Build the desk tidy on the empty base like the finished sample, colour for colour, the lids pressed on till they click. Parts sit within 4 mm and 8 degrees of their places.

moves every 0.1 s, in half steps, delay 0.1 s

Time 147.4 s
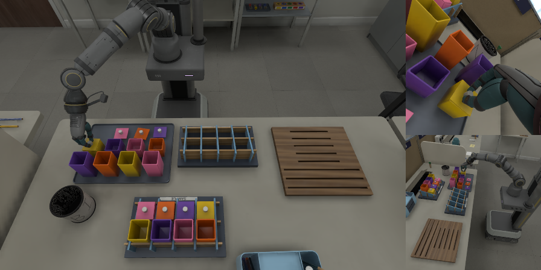C557 R400655346498600497490497401002t514530604i514550605m505538553e447593433

R499542498
R499504496502500499500
R499504498503500500500
R499504498
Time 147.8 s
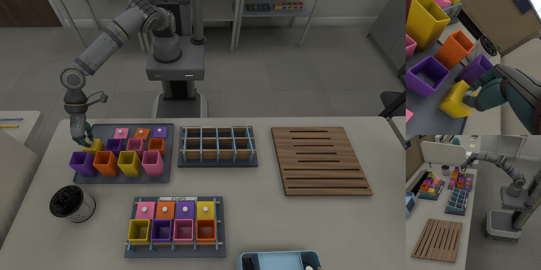C557 R400655345498600497490497401002t514529604i514550605m505538553e446593433

hold
hold
hold
R500478500503498500500
R501450502
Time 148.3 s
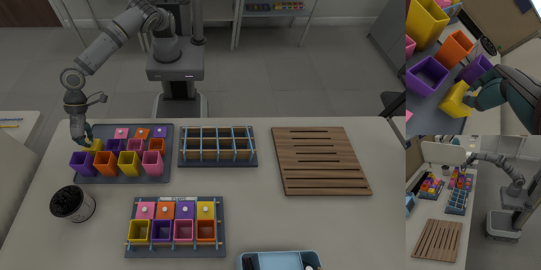C557 R400655345498600498490498401002t514529604i514550605m505538553e447593434

R510420502502500499500
R525410504
R556422506500500497500
R587444508
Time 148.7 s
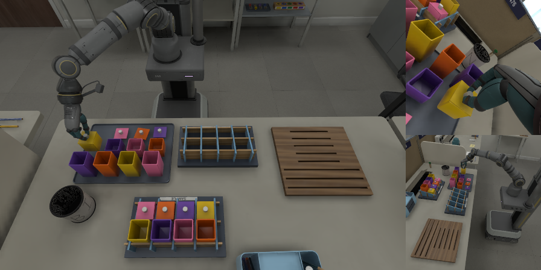C557 R404640346499600499491499400002t513529604i514550605m505538553e449588437

R613468513500500497500e566460535
R624482514500500497500e570464540
R628492515502500496500e568470541
R629496514500500494500
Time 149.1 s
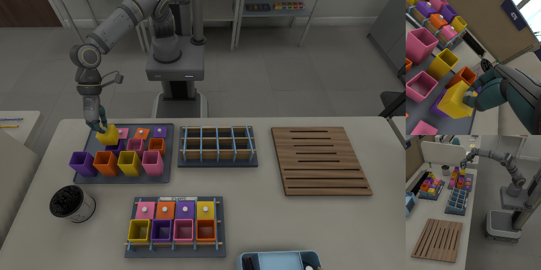C557 R424636348501600499491499400002t513529604i514550605m505538553e460582444

R629496514
R629496514
R628496515500500497500
R628496515502500496500
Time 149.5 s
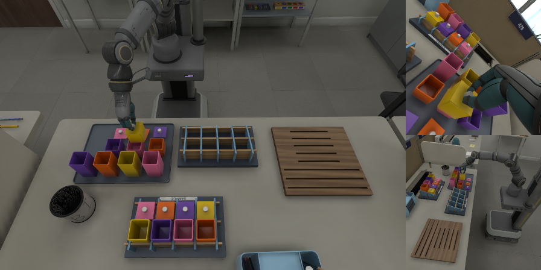C557 R445636350502600499491499400002t513529604i514550605m505538553e468579449

R628498515502498496500e552500532
R629496514502498496500
R629498514
R629496514499500496500
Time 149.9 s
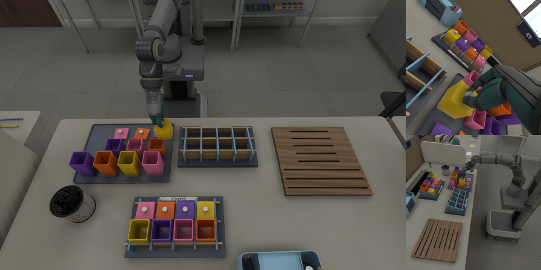C557 R468635353505600499491500400002t513529604i514550605m505538553e477578455

R628496515499500496500
R628496515500500494500
R627496514t503512496e551526516
R628498512502500496500e552532513
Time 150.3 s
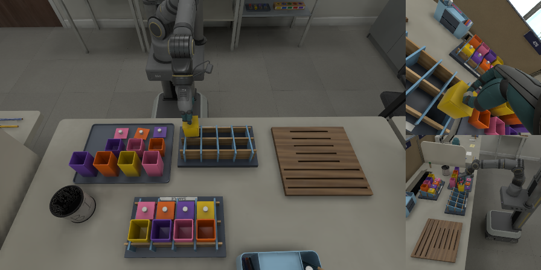C557 R490635355507600499491500400002t513529604i514550605m505538553e485580459

R629496514499500496500e549536510
R628498515499500496500
R625498515499500496500
R621500513
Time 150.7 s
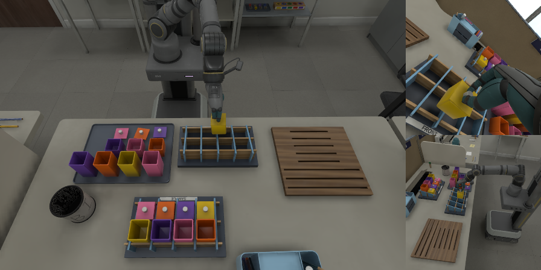C557 R513634357509600499491500400002t514529604i514550605m505538553e493586461

R596506509500500497500
R568512507500500497500
R535516504
R518514503
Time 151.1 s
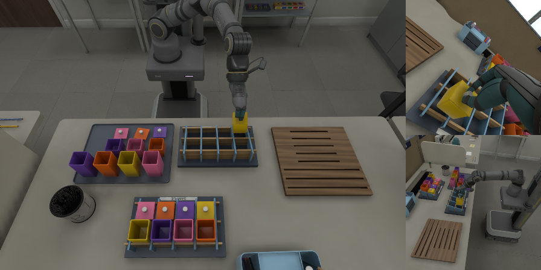C557 R529636359510599499491500400002t514529604i514550605m505538553e499593460

R506510500
hold
hold
hold
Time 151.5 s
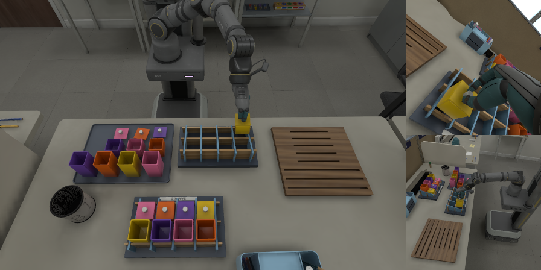C557 R531638359511599499491500400002t514529604i514550605m505538553e499594460

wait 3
R497498500
hold
hold
R497500500499498498500
R494504500496494495500
R492508499495492494500t500512496
R493510501
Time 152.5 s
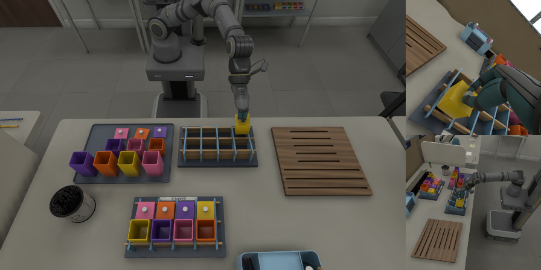C557 R531638359512599498493499400002t514529604i514550605m505538553e499592461

R494512500
R497514500
R499512498
R496508495
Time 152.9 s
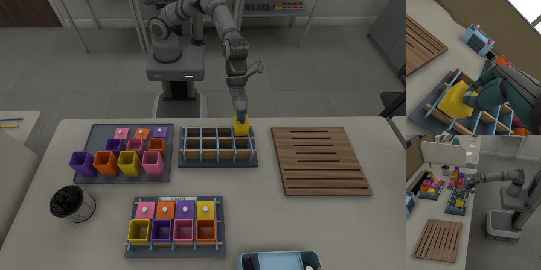C557 R530640359514599497495497400002t513529604i514550605m505538553e499592462

R492504491
R489502488
R494502490
R499506493500500503500
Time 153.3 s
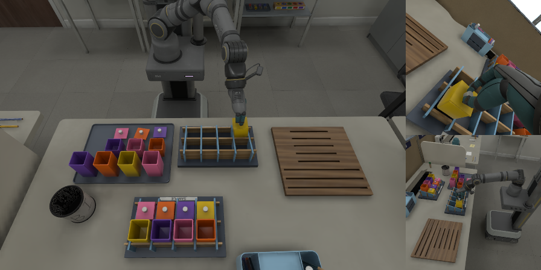C557 R529641358514599497494497400002t513529604i514550605m505538553e499592460

R503510497500500506500
R504512499499500508500
R506510500499500508500
R506510500499500508500
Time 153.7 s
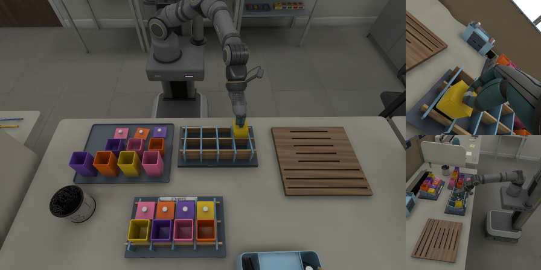C557 R530643357510599497495497400002t513529604i514550605m505538553e500595460

R506512500499500508500
R504512502501500507500
R504512502501500507500t502512496i501488496
R503512503501500507500
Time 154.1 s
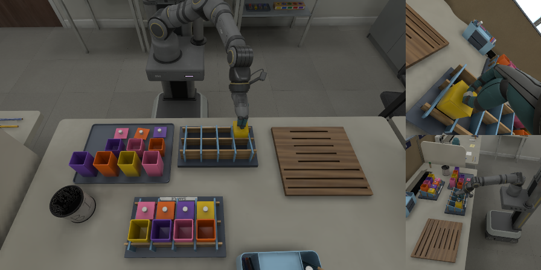C557 R531645357506600497495497400002t513529604i514550605m505538553e501597459

R503510503500500506500
R503510503
R501512502
R500514500501500502500
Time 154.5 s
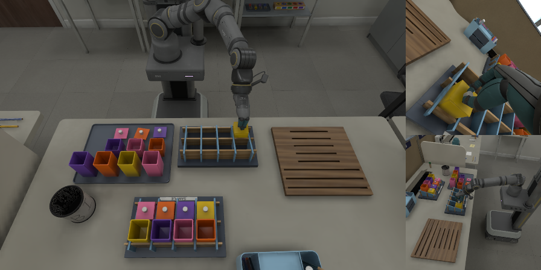C557 R532648358502600497495497400002t514529604i514550606m505538553e502598459

R498514501
R497512500
R497512500
R499512498
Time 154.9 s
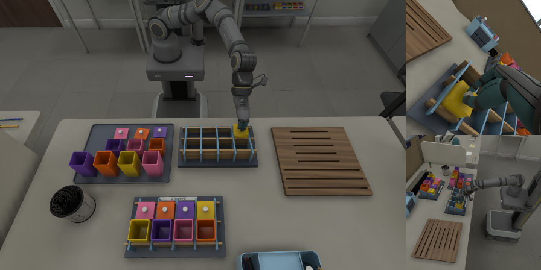C557 R532650358501600497495497400002t514529604i514550606m505538553e503599459

R499510498498500501500
hold
R497498500500500500500
hold
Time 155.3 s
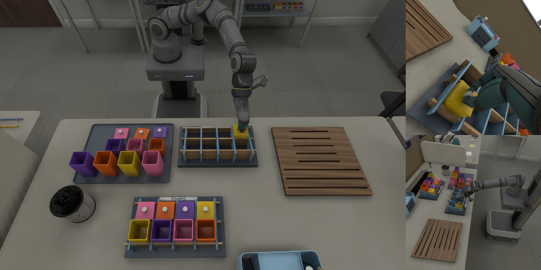C557 R532651358501600497495497400002t514529604i514550605m505538553e503600459

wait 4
Rt501510497i501491497
Rt500503499i500497499
Rt500499500i500501500
Rt500499500i500501500
Rt500498500i500502500
Rt500498500i500502500
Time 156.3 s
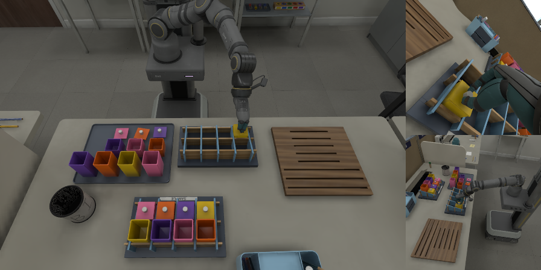C557 R532651358501600497495497400005t514527604i513552606m505538553e503599459

Rt500494500i500506500m500500501
Rt499494500m500500502
R500500500t499496500m500498506
Ri499501500m500498506
R498496501m500499506
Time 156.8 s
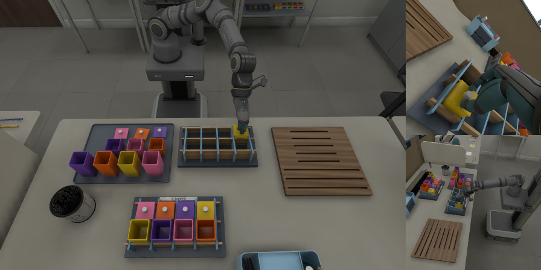C557 R532651358501600497495497400013t513522604i513558606m505536557e503600459

R497478500m500500502
R492458499m500500502
R474448501500498500500
R450452504
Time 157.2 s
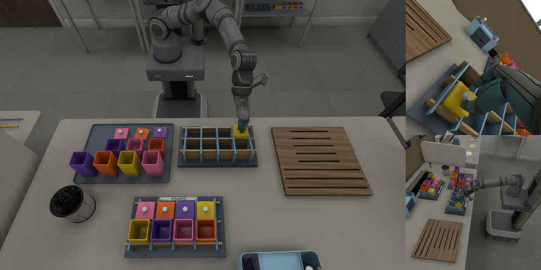C557 R531647358501600497495497400013t513521604i512558606m505536561e502597459

R419468508501498502500m500501501
R394486510
R380502512503498500500m500501501
R376510513
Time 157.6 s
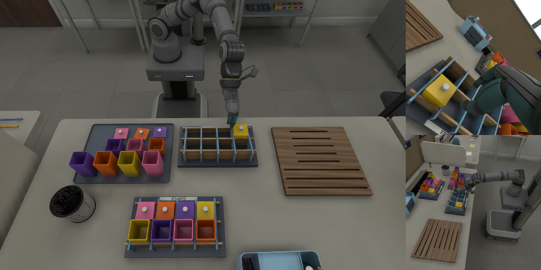C557 R517642359501600497496497400013t513521604i512558606m506536562e496588463

R376514513501498502500e454452511
R376516513501498502500e453458507
R375516512501498502500
R375516512503498500500
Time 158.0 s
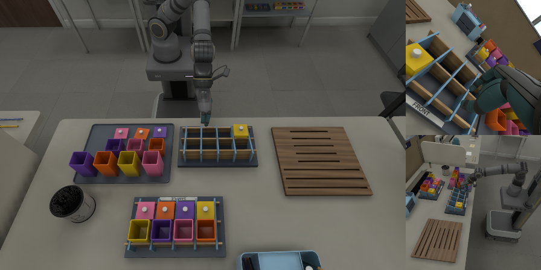C557 R496645362501600498498498400013t513521604i512558606m506537562e487579465

R376516511
R376516511501498502500
R377516512501498502500
R380518512501498502500
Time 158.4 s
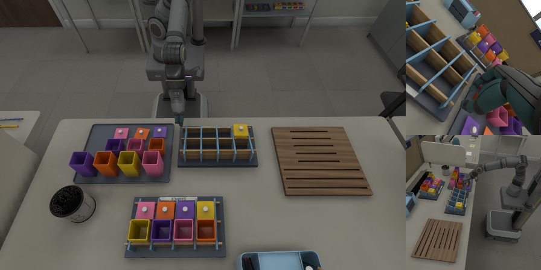C557 R474648364500600499499499400013t513521604i512558606m506537562e475574464

R402520509
R429522507
R459522504
R477520501
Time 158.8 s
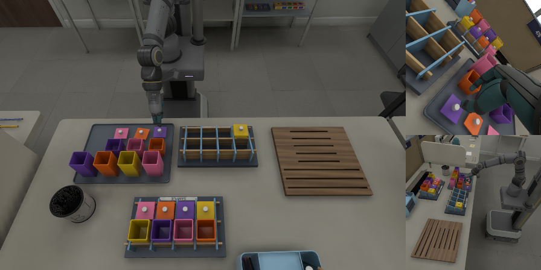C557 R458651366500600500499500400013t513521604i512558606m506537562e468572462

hold
R494506500502498499500
hold
hold
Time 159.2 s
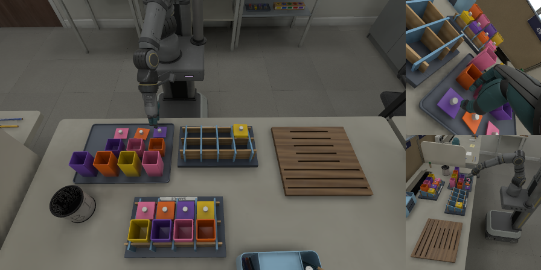C557 R456653366500600500500500400013t513521604i512558606m506537562e467572461

R500500500500500500500
R500502500
R500516500
R500534500
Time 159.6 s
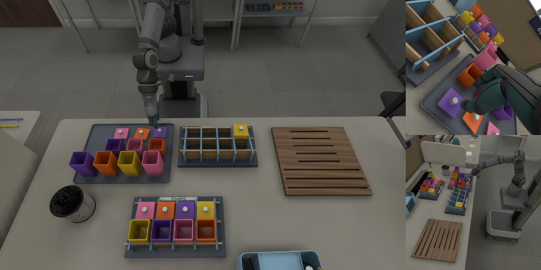C557 R456654366500600500500500400013t513521604i512558606m506537562e467572461

R499550498
R499556498
R497550500
R498538501500502500500e503510482
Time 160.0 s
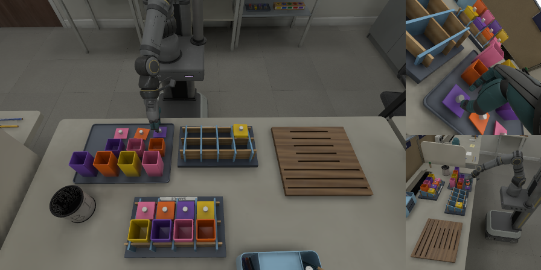C557 R456662366500600500500500400013t513521604i512558606m506537562e466574456

R500522500
R500510500
hold
hold
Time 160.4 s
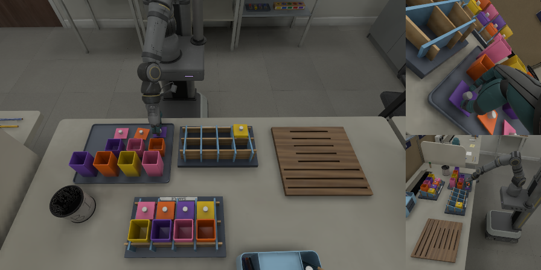C557 R456666366500600500499500400013t513521604i512558606m506537562e467575455

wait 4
R502500499
hold
hold
hold
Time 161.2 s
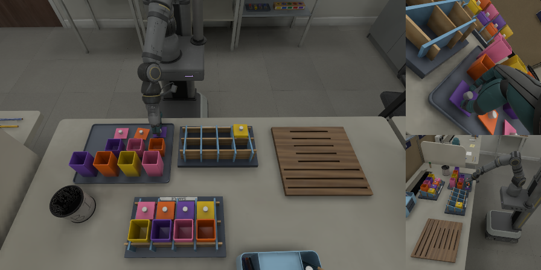C557 R456666366500600500499500400013t513521604i512558606m506537562e467575455

Rt500503500i500496500
Rt500505500i501493500
Ri501493500
Rt500504500i501493499
Rt499500500i501493500
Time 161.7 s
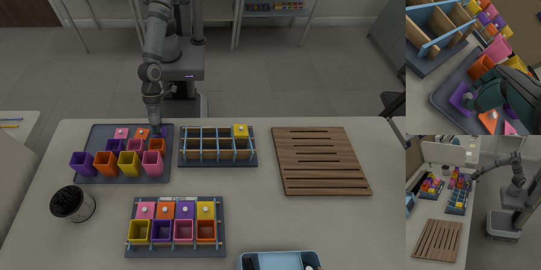C557 R456666366500600500499500400006t513525604i513552606m506537562e467575455

Rt500499500i501494500
Rt500504499i500496499
Rt501510498i501494497m500500498
R499496498t501514496i501492496m500500497
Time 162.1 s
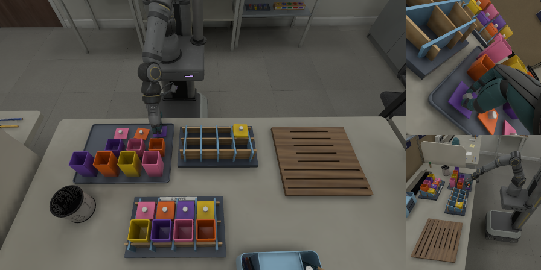C557 R456666366500600500499500400005t513524605i514547606m506537562e467575455

R499474498
R495448497t501512496i502488496m500500497
R477428489
R455424476i502487495m500500497
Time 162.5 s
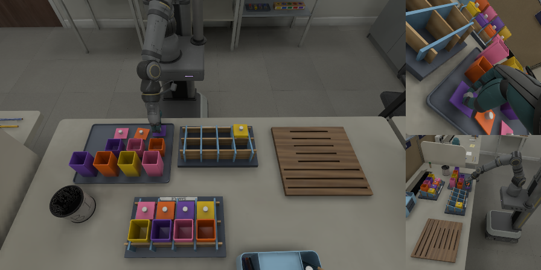C557 R456662366500600500499500400002t513528604i513549606m506537559e468574457

R426438458
R406454447t502512497m500500497
R392470441
R388478439t502513496m500500498
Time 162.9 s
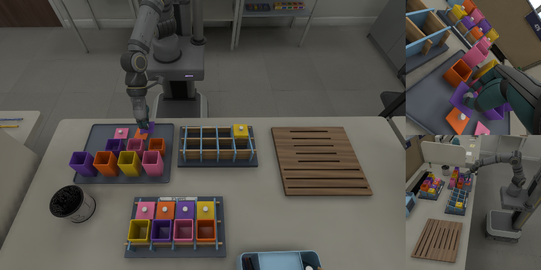C557 R445651360500600500499500400002t513527604i513548605m506537556e465575455

R392486441500498500500e460546431
R399490445m500501498
R421498455
R444506469
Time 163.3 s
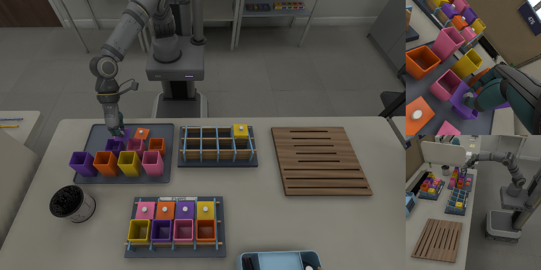C557 R425648349500600501500501400003t513527604i513548605m506538553e456584441

R470512484
R485512492
R495508497
hold
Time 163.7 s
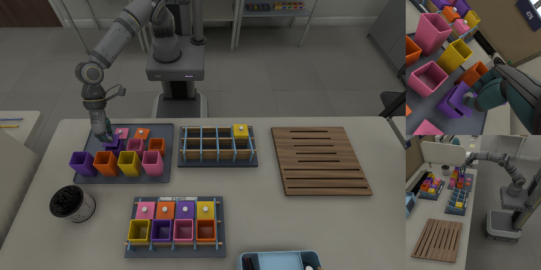C557 R419649346500600501500501400003t513527604i513548605m506538553e454587438

hold
hold
hold
R500502500
R499508498500502500500
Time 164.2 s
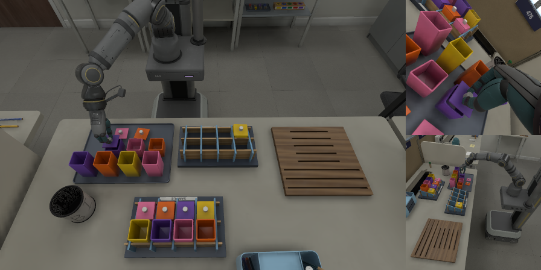C557 R419650345500600500500500400003t513527604i513548605m506538553e454587438

R499512498500504500500
R499514498
R502512499
R500512500
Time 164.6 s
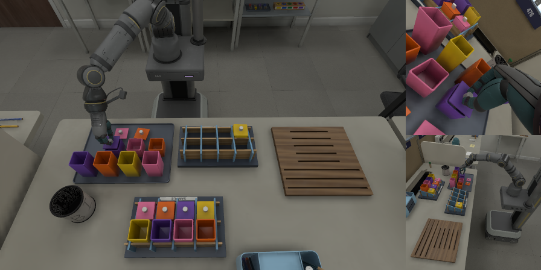C557 R419652345500600500498500400003t513527604i513548605m506538553e454587437

R500512500
R500514500
R500514500
R500514500
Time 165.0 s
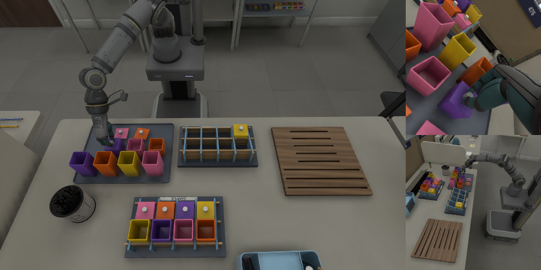C557 R419654345499600500498500400003t513527604i513548605m506538553e454588437

R498518501
R498522501
R498526501
R500532500
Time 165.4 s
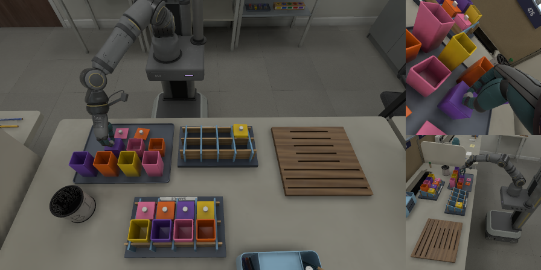C557 R419655345500600499498499400003t513527604i513548605m506538553e453588437

R500534500
R500538500503500500500
R500540500
hold
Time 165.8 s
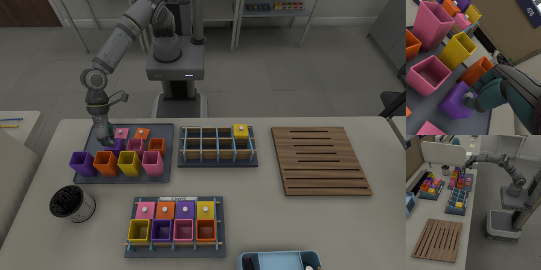C557 R419655345499600499498499400003t513527604i513547605m506538553e453588437

R499504498503500500500
hold
R499504498
hold
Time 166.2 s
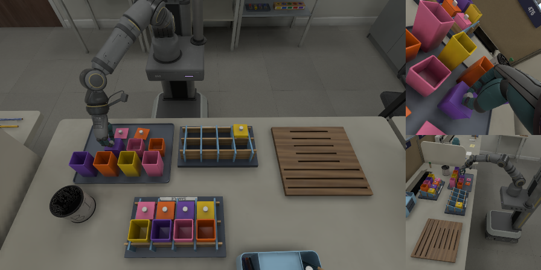C557 R419655345499600500498500400003t513527604i514547605m506538553e453588437

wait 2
R500478500
R501448502
R510418502
R527410506502500499500
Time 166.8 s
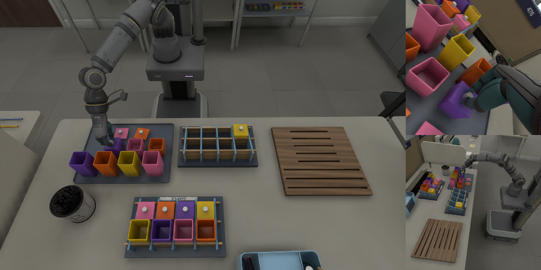C557 R419652345499600500498500400003t513527604i513548605m506538553e454587438

R558422508500500497500
R588444513502500496500
R614468517500500494500
R625484518e555474542
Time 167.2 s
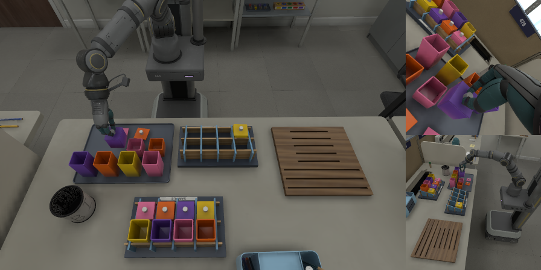C557 R430637347501600500498500400003t513527604i513548605m506538553e460581445

R629492520500500494500e557480540
R631494518
R629496520502500496500
R629496520500500494500
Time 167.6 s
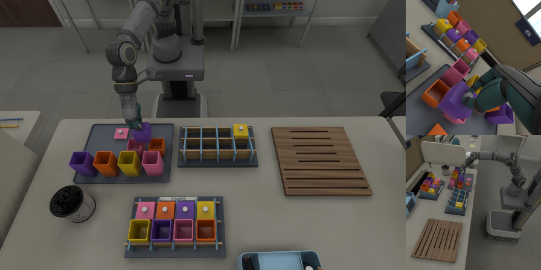C557 R450636349504600500498500400003t513527604i513548605m506538553e467578450

R629496520
R629496520500500494500
R629494520500500494500
R629496520
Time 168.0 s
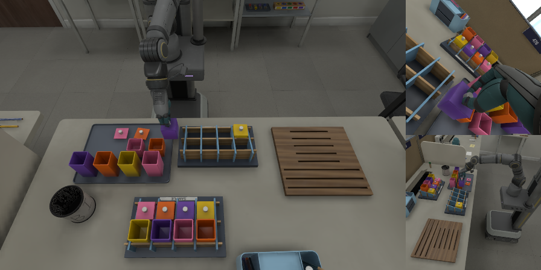C557 R476635353507600500498500400003t513527604i513548605m506538553e477577457

R628496518500498494500e550516520
R628496518
R628496518500500494500
R622500518500500494500
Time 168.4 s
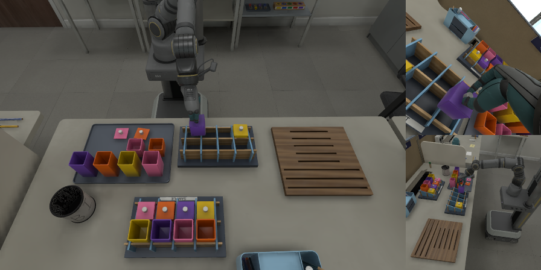C557 R499635356510600500498501400003t513527604i513548605m506538553e485580460

R597506513
R567512510
R538514507500500497500
R518514503
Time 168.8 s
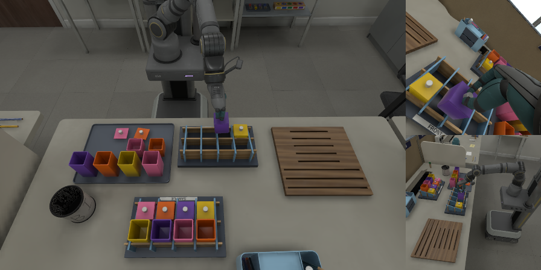C557 R515636358512599501498501400003t513527604i513548605m506538553e490584461

hold
hold
hold
hold
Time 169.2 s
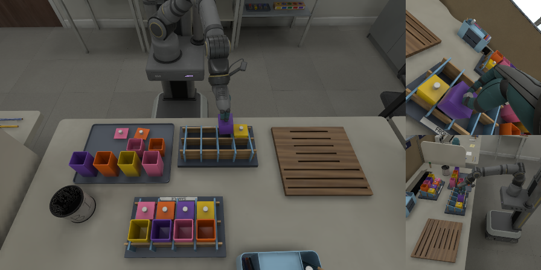C557 R517638359512599500498501400003t513527604i513548605m506538553e491584461

Rt500513496
hold
R497498500
hold
hold
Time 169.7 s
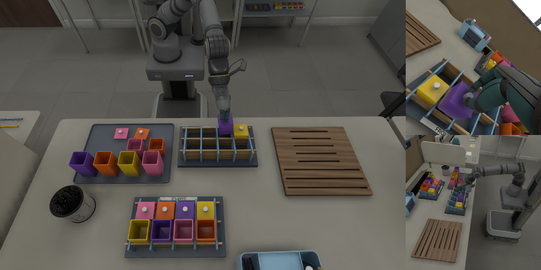C557 R517637359512599500498501400003t512527604i513548605m506538553e491584461

R497500500499502498500
R496502501499508498500
R496506501497510497500
R497510500t502513496
